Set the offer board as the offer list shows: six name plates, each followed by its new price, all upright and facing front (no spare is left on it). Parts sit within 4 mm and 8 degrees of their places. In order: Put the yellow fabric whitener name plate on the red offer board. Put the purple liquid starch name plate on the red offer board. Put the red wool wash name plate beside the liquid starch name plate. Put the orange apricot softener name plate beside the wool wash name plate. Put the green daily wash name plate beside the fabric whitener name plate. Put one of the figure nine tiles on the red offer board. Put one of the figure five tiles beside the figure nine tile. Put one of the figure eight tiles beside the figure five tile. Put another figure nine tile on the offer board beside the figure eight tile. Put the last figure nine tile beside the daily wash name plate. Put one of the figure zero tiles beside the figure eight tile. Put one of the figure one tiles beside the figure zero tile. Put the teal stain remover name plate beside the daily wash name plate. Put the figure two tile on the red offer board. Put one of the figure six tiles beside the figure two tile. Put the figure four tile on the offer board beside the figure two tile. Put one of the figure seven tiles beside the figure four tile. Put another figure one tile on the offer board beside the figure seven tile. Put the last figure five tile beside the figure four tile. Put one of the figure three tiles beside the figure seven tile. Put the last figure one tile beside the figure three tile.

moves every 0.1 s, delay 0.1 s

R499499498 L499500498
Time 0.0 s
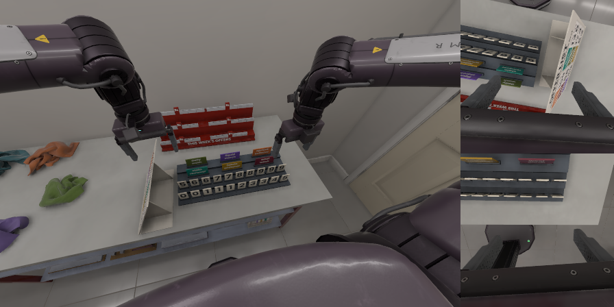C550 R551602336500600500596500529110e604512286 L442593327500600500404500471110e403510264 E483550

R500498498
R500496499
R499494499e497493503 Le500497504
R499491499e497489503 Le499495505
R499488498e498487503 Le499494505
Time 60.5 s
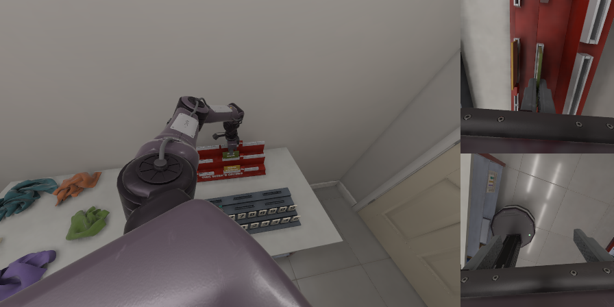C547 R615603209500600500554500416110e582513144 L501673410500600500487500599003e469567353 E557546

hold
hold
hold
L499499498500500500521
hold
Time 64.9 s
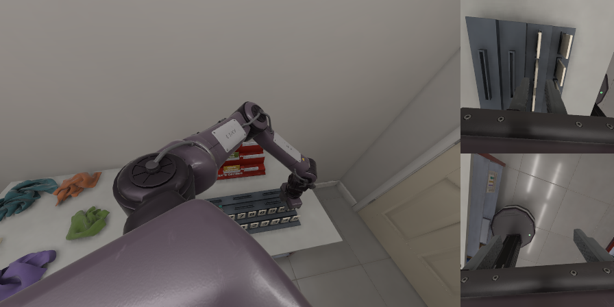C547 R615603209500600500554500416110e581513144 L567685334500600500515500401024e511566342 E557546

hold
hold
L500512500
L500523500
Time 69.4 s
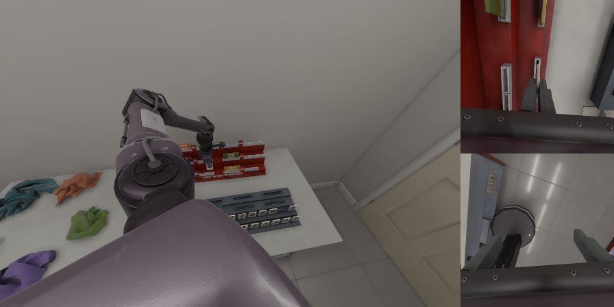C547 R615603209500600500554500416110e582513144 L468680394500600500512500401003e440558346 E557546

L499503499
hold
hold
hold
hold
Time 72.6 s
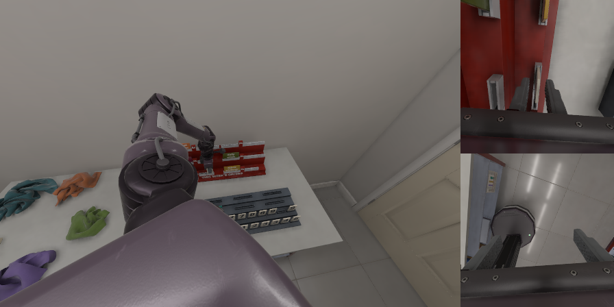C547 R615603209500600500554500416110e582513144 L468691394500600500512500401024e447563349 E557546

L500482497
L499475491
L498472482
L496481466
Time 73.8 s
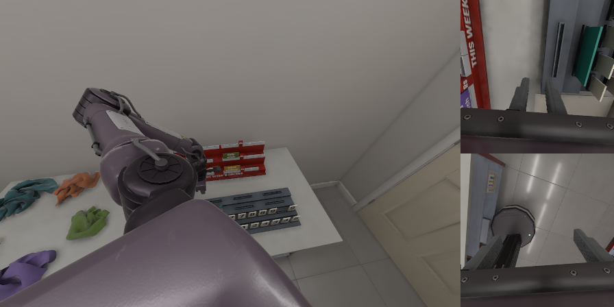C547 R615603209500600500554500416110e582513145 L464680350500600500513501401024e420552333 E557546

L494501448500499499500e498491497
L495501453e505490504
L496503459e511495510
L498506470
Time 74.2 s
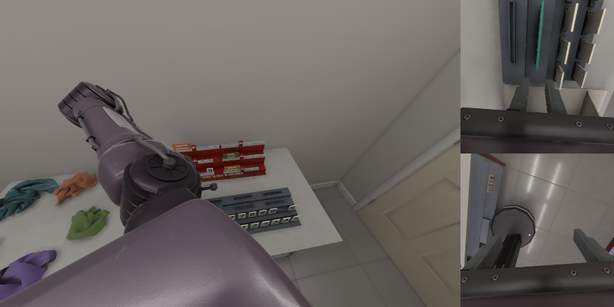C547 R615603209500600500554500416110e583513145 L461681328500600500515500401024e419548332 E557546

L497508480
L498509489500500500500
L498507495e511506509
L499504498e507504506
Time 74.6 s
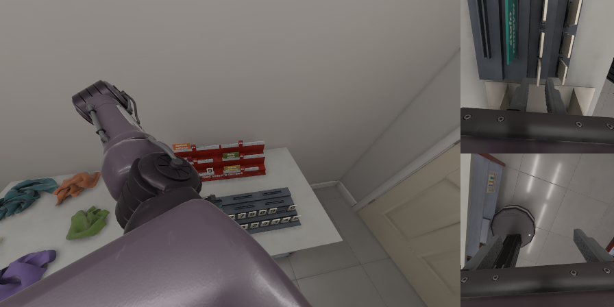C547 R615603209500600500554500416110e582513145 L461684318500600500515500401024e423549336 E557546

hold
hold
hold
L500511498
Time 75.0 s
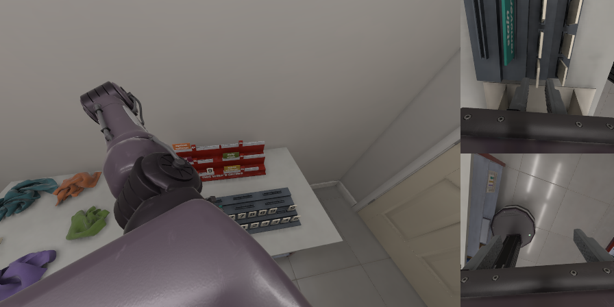C547 R615603209500600500554500416110e582513145 L460685318500600500515500401024e425550337 E557546

L500523498
L500523499
L499516500
L499508499
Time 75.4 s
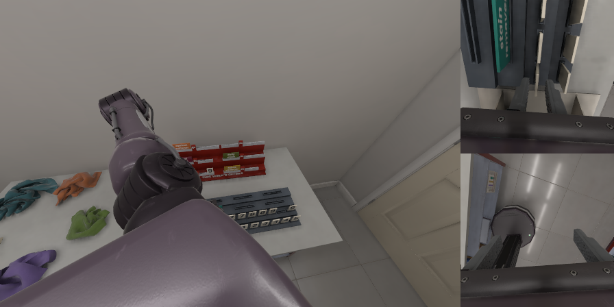C547 R615603209500600500554500416110e582513145 L461693318500600500515500401024e431557342 E557546

hold
hold
hold
L500500499500500500476
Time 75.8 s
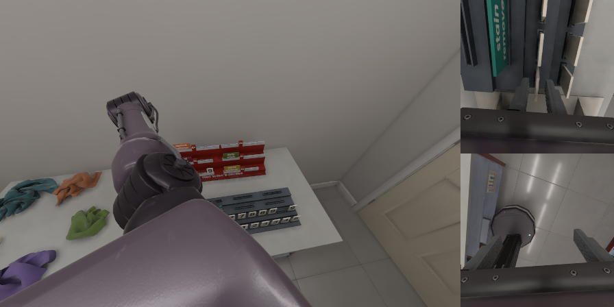C547 R615603209500600500554500416110e582513145 L461695318500600500515500401024e432558342 E557546

L500500500
hold
hold
hold
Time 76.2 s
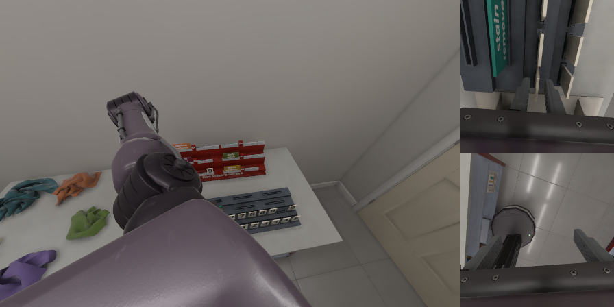C547 R615603209500600500554500416110e582513145 L461695318500600500515500401022e432558343 E557546

hold
L499498499
L499491499
L500483500
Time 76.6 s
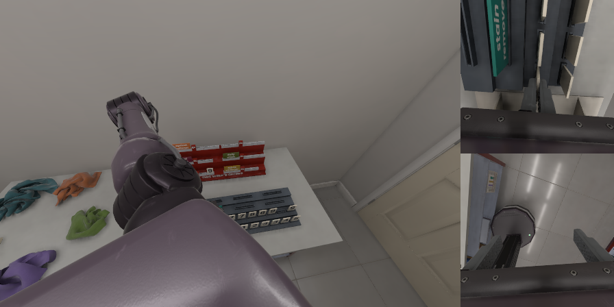C547 R615603209500600500554500416110e582513145 L461695318500600500515500401003e432558342 E557546

L499473503
L499465507
L498461515
L497461524
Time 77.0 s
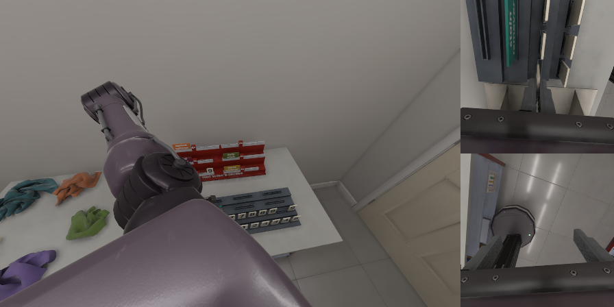C547 R615603209500600500554500416110e582513145 L461684320500600500515500401003e424548336 E557546

L497471535
L497483545
L497492550500501500500
L497497551
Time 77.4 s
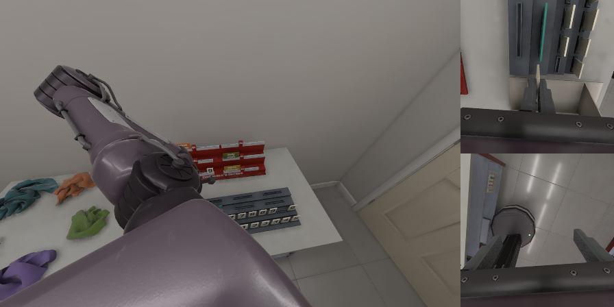C547 R615603209500600500554500416110e583513146 L460671335500600500515500401003e417539329 E557546

L497499551
L496498550
L496498550
L496498550501501501500
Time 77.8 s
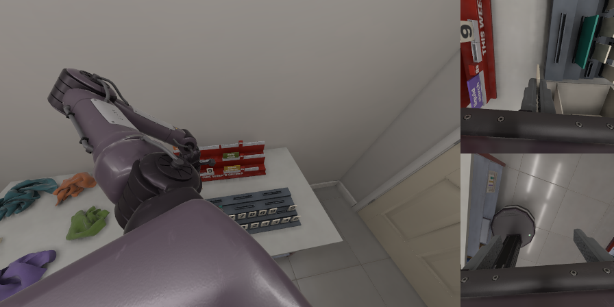C547 R615603209500600500554500416110e582513145 L459670358500600500514500401003e420542331 E557546

L497498549
L497499549500501500500
L497501544
L497504536
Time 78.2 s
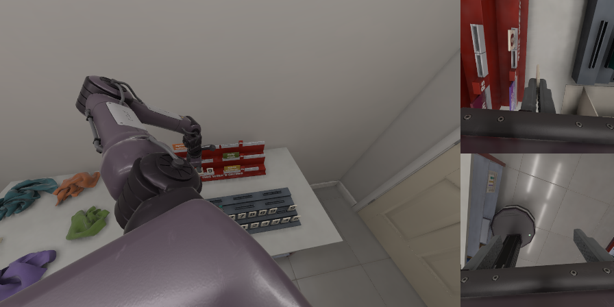C547 R615603209500600500554500416110e582513145 L458670378500600500513500401003e425548337 E557546

L498509523
L499513510
L499511503
L499507499
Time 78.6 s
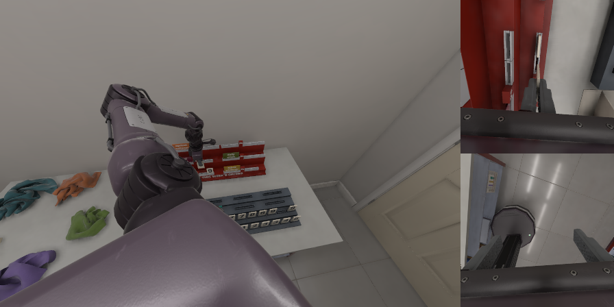C547 R615603209500600500554500416110e582513144 L457674392500600499513499401003e431554342 E557546

L500503498
hold
L499499499
hold
hold
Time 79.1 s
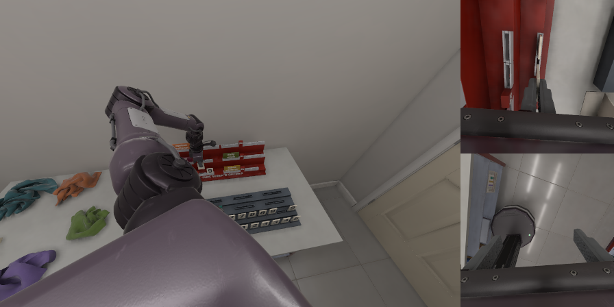C547 R615603209500600500554500416110e582513144 L457676392500600500513500401003e432555343 E557546

hold
L501509499
L502519499
L502519498
L500514498
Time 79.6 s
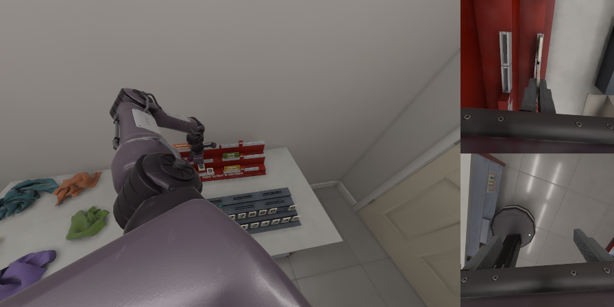C547 R615603209500600500554500416110e582513145 L457679392500600500513500401003e435558344 E557546

L499511499
L499509498
L500509498
L500509498
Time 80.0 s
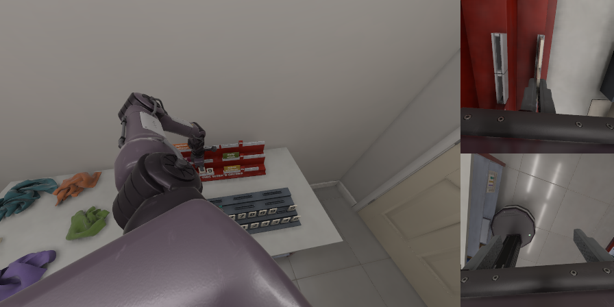C547 R615603209500600500554500416110e582513144 L457687392500600500513500401003e437561345 E557546

L500508499
L500506499
L500503499
L500500499
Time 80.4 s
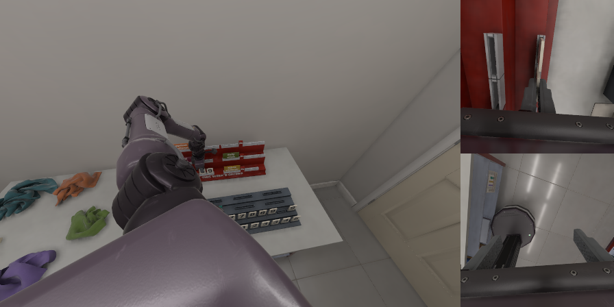C547 R615603209500600500554500416110e582513144 L457690392500600500513500401003e439563346 E557546

hold
hold
L500500499500500500521
hold
hold
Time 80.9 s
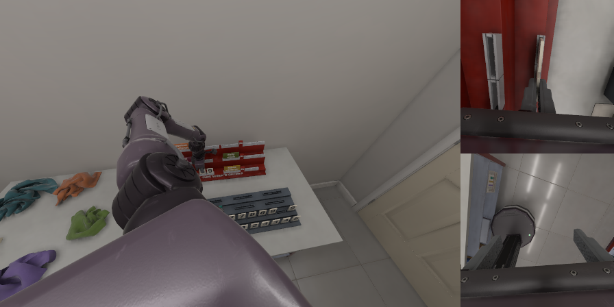C547 R615603209500600500554500416110e582513145 L457691392500600500513500401003e439564346 E557546

hold
hold
hold
L499497499
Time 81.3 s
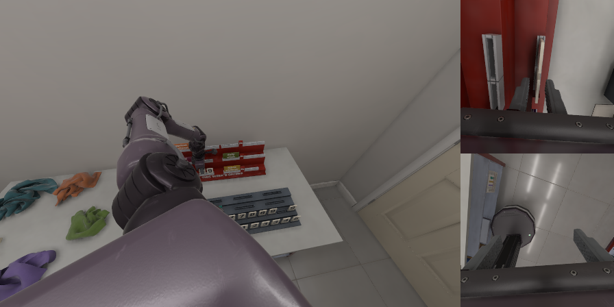C547 R615603209500600500554500416110e582513144 L457691392500600500513500401024e439564346 E557546

L499490499
L501482498
L505476493
L511473488
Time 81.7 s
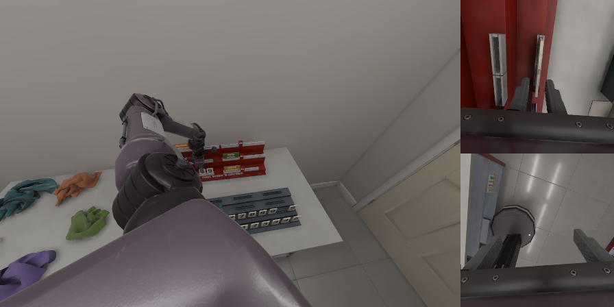C547 R615603209500600500554500416110e582513144 L458686392500600500513500401024e437561345 E557546

L523482478
L533493469
L537499466
L538501465500499500500
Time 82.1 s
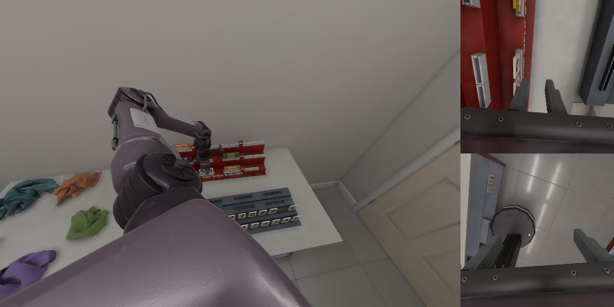C547 R615603209500600500554500416110e582513145 L469680382500600500513500401024e433556343 E557546

L537501465
L536501465
L537501465
L536501465
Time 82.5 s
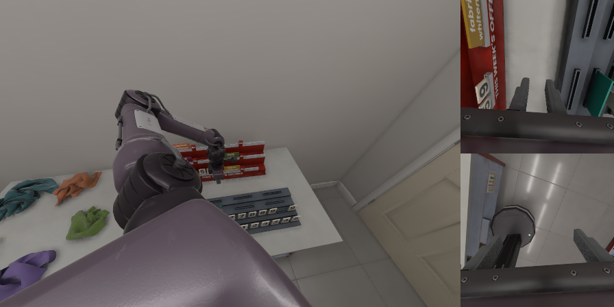C547 R615603209500600500554500416110e582513145 L485680366500600500513500401024e436558344 E557546

L536501465e518510509
L537501465500499500500e522512509
L538500466
L534502464
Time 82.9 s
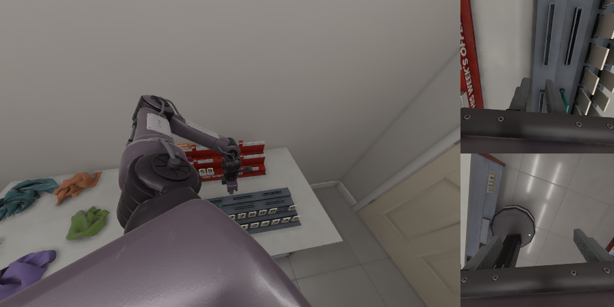C547 R615603209500600500554500416110e582513145 L502681351500600500514500401024e443563348 E557546

L536501466
L535501467
L532501469
L528501473500499499500
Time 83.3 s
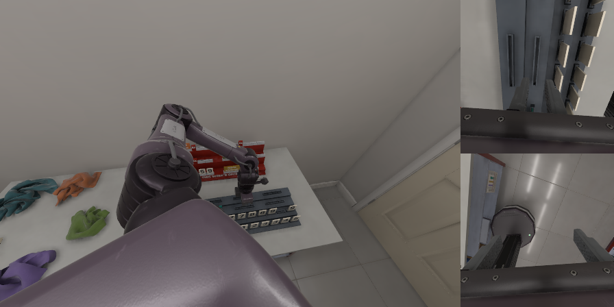C547 R615603209500600500554500416110e582513145 L518682336499600500514500401024e455571350 E557546

L521503480
L514505486500500500500
L507506492
L502506497
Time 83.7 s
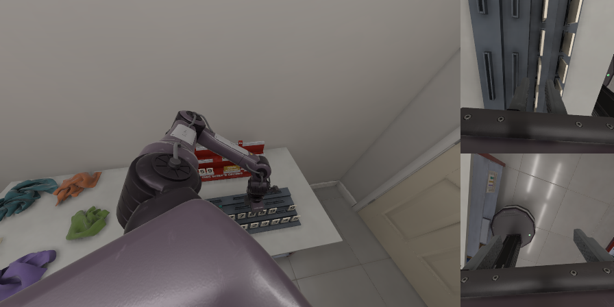C547 R615603209500600500554500416110e582513145 L526684328500600500515500401024e464577350 E557546

hold
hold
hold
L499500499
hold
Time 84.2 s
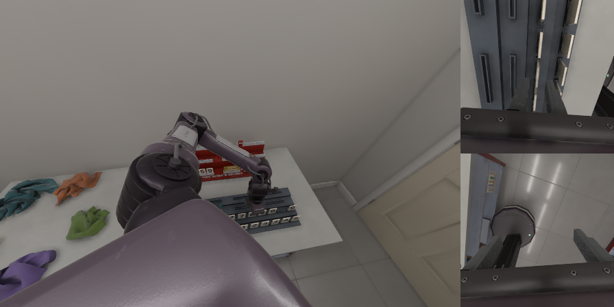C547 R615603209500600500554500416110e582513144 L527685328500600500515500401024e466578350 E557546

L498501500
hold
hold
hold
L500511499
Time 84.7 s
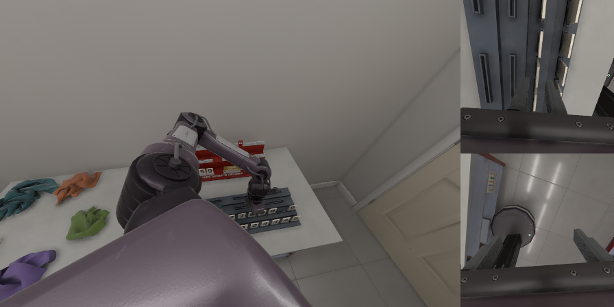C547 R615603209500600500554500416110e582513145 L526686328500600500515500401024e466578350 E557546

L501522499
L500522499
L500516500
L500508500
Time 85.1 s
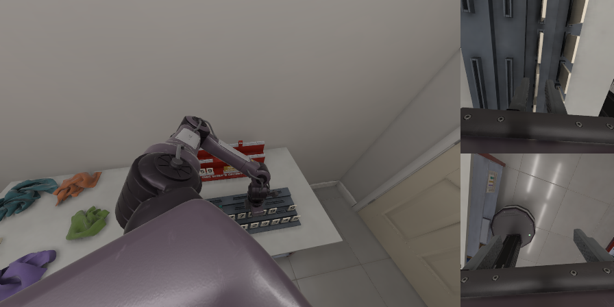C547 R615603209500600500554500416110e582513145 L527692328500600500515500401024e468582349 E557546

L499502499
hold
hold
hold
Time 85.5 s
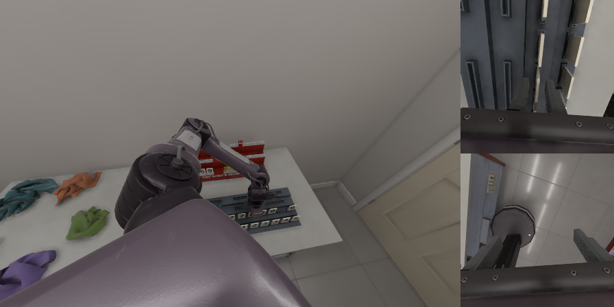C547 R615603209500600500554500416110e582513144 L527695328500600500515500401024e469583349 E557546

hold
L499499500
hold
L499499500
hold
hold
L499499500500500500476
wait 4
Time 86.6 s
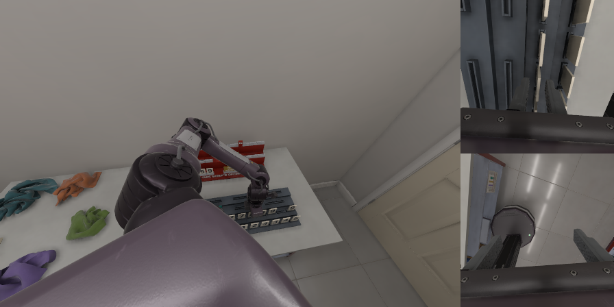C547 R615603209500600500554500416110e582513145 L527695328500600500515500401024e468583349 E557546

hold
hold
hold
L499498499
L499492499
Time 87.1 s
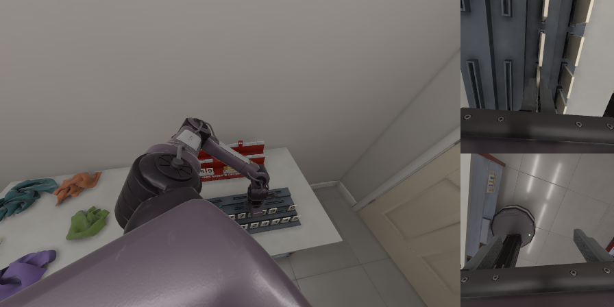C547 R615603209500600500554500416110e582513145 L527695328500600500515500401003e468583349 E557546

L499483500
L498473501
L497465503
L491461511
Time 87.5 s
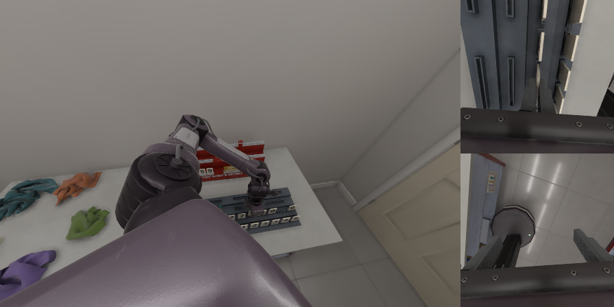C547 R615603209500600500554500416110e582513144 L526688328500600500515500401003e466579350 E557546

L484463520
L476475529
L470487536
L468492539
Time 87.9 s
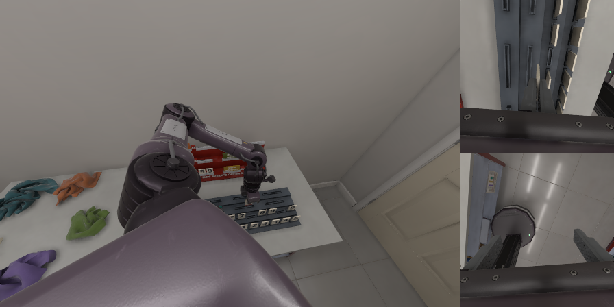C547 R615603209500600500554500416110e582513145 L520673337500600500515500401003e455570351 E557546

L468493539500501500500
L468493539
L469492539
L468492538
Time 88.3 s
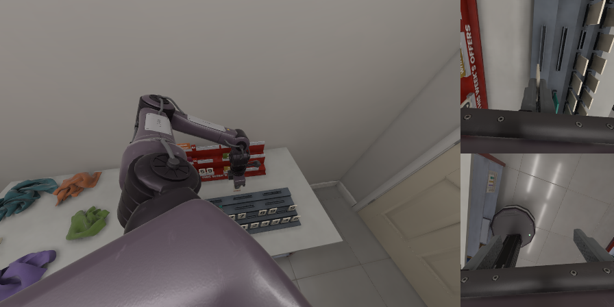C547 R615603209500600500554500416110e582513144 L508670353500600500514500401003e443562348 E557546

L468492538
L468492539
L468492539
L469493538501501500500
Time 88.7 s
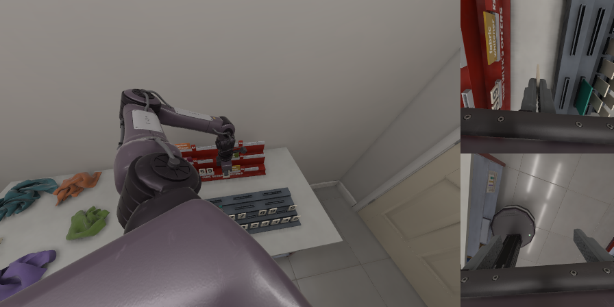C547 R615603209500600500554500416110e582513145 L492667373500600500514500401003e436557345 E557546

L469493538
L469492538
L469492538
L472493534
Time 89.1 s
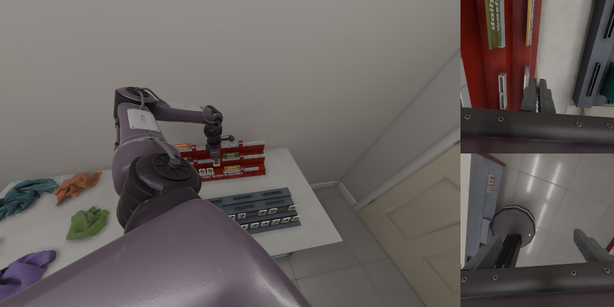C547 R615603209500600500554500416110e582513144 L480664388500600500513500401003e435556344 E557546

L476495528
L482499521
L487503515
L493505507500501500500
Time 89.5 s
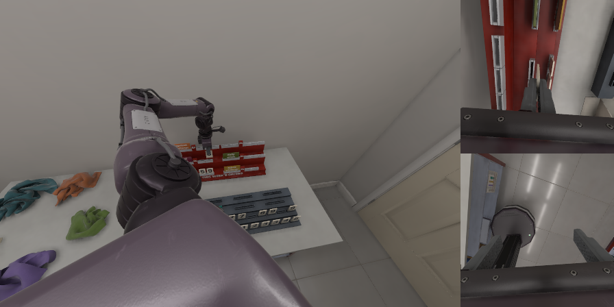C547 R615603209500600500554500416110e582513144 L468662404500600500513500401003e437558345 E557546

L497505501
hold
L500500498
hold
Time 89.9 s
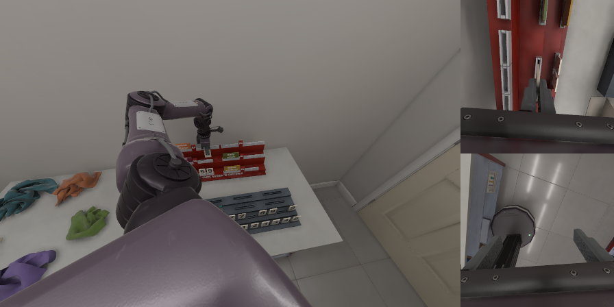C547 R615603209500600500554500416110e582513144 L466665406500600500512500401003e439559346 E557546

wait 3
L500498498
hold
L500498498
hold
hold
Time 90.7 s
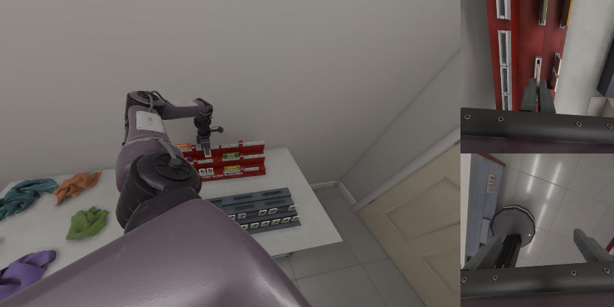C547 R615603209500600500554500416110e582513144 L466664406500600500512500401003e439559346 E557546

L501506498
L501512498
L500513498
L500511498
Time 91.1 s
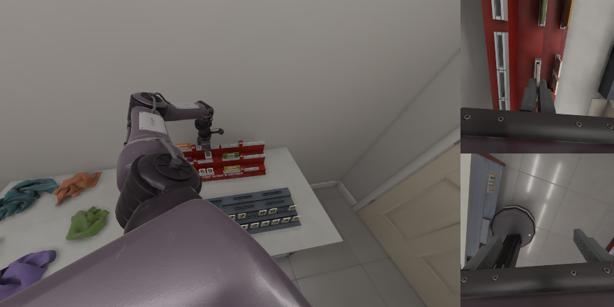C547 R615603209500600500554500416110e582513144 L467668406500600500512500401003e440561347 E557546

L500510498
L499509499
L500508498
L500506498
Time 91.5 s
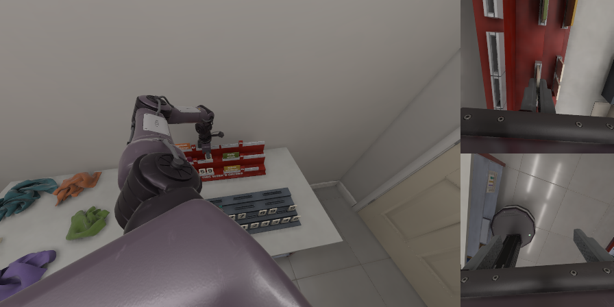C547 R615603209500600500554500416110e582513144 L467673406500600500512500401003e442563347 E557546

L500503499
hold
hold
hold
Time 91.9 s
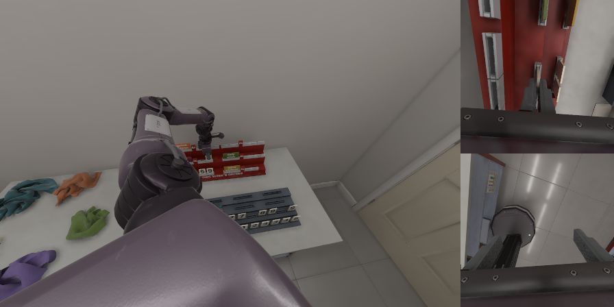C547 R615603209500600500554500416110e582513145 L467674406500600500512500401003e443564348 E557546

L499500499500500500521
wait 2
L500500498
L500499498
hold
